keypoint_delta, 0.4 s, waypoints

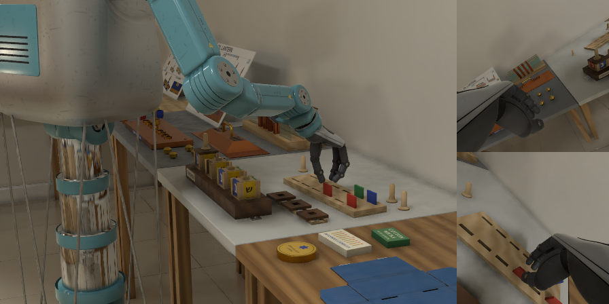R 224 491 1764, 0 100 1, 91 0 41, 15, tips 16 32 124, 21 62 126, 5 62 125. L -373 336 2196, 12 99 -9, -85 5 -52, 12, tips 15 -33 124, 21 -60 126, 4 -61 125. Base. Camera 553, -1 23 97, 100 3 0

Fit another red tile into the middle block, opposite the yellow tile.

R499512502509500504491500496t500505500i500494500m499495500 L500500500503500503496500498t500501500i500499500m500500500 B500500500
